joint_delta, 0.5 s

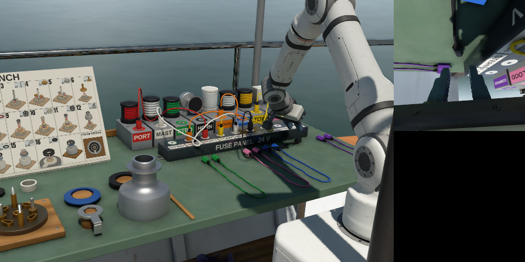R joints 11 40 104 102 -38 -55, 637 -254 918, 23 -67 -71, 94 33 0, 28. Torso joints 497. Camera -517 771 1429, 82 -46 -34, -48 -88 3

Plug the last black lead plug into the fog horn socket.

R520530494437529533500
